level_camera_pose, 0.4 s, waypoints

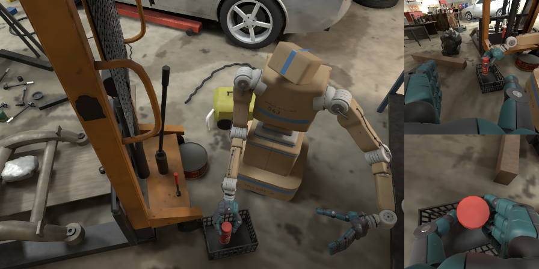R 137 1655 623, -7 74 -67, -100 -3 6, 55, tips 0 -42 180, 43 39 184, 14 39 184, -14 39 184, -43 39 184. L 600 1384 514, -95 30 -6, -4 7 100, 156, tips 0 97 180, 43 -93 183, 14 -93 183, -14 -93 183, -43 -93 183. Camera 1911, 0 78 62, 100 0 0
R534914406493574433400497506055t500500500i500500500m500500500r500500500l500500500 L650846379405530494496507600156t500500500i500500500m500500500r500500500l500500500

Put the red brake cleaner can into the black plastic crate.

R534927406494575434400497506040t500520496i500491499m500490498r500490498l500491499
